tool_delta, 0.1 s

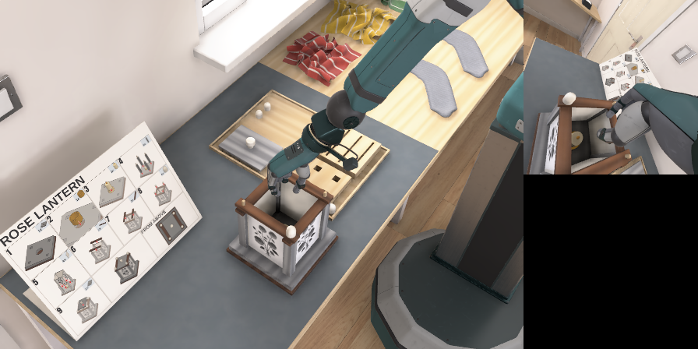R 47 960 746, 0 100 2, -98 0 -19, 14, tips 15 26 124, 15 67 126, 6 44 74. Base. Camera 1197, -1 77 64, 100 1 0

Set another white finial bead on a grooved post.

R444494508500500511501t500500500i500500500m500500500
